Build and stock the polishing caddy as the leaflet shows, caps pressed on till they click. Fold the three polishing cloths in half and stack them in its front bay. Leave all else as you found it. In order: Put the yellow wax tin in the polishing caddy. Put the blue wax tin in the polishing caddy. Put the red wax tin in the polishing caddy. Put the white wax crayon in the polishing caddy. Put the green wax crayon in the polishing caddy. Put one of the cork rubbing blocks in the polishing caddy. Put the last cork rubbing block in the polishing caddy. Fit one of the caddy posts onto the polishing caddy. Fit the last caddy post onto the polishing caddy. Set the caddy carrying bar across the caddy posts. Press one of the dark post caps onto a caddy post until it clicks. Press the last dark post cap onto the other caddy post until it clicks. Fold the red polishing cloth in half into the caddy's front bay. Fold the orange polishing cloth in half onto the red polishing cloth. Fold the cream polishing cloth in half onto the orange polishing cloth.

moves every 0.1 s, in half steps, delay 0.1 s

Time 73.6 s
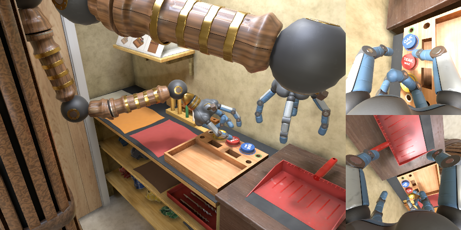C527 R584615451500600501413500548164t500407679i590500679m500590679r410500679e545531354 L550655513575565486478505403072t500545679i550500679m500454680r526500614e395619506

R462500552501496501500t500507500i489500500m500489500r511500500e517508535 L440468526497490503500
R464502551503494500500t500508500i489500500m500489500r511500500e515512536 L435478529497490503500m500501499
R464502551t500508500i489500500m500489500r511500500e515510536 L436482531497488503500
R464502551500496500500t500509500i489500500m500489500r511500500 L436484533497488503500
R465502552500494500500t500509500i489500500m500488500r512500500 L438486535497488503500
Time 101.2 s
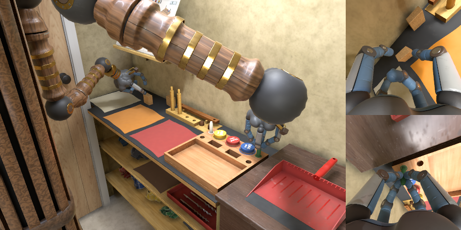C527 R576657487498599515412491546011t500485678i515500678m500516679r484500678e546559380 L442658643557571542559500419070t500545679i550500679m500455679r526500614e376620513

R497510500
R497508500
R499508499
R499508499
R497508500
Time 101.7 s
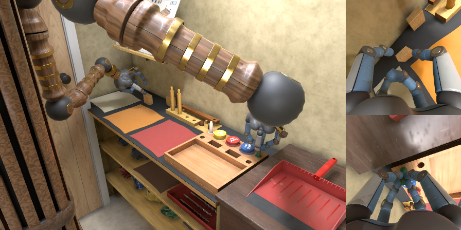C527 R576660487498599515412491546011t500485678i515500678m500516679r484500678e546561381 L442658643557571542559500419070t500545679i550500679m500455679r526500614e376620513

R497508500
R497510500
R497506500
hold
R499498499t501509495i486499492m501487493r513499492
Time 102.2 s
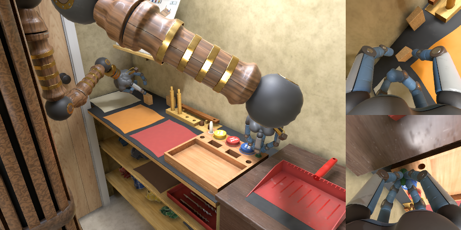C527 R576662487498599515412491546011t500485678i514500678m500516679r484500678e545562382 L442658643557571542559500419070t500545679i550500679m500455679r526500614e376620513

hold
Rr513499493
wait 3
Rt500505498i493500497m500493497r507500497
Rt500501500i499500500m500499500r501500500
Rt500499500i501500500m500501500r499500500
Rt500498499i501500499m500501499r499500499
Rt500498499i502500499m500502499r498500499
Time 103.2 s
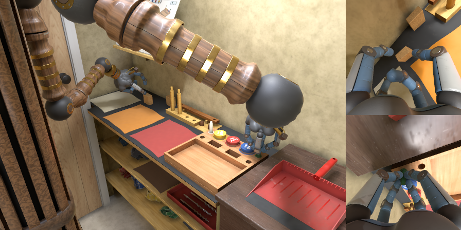C527 R576662487498599516412491546014t500484679i516500679m500517679r482500679e545562381 L442658643557571542559500419070t500545679i550500679m500455679r526500614e376620513

Rt500497500i503500500m500503500r497500500
Rt500492500i511500500m500509500r491500500
Rt500491500m500509500r491500500
Rt500492500r493500500
Rt500496501i504500501
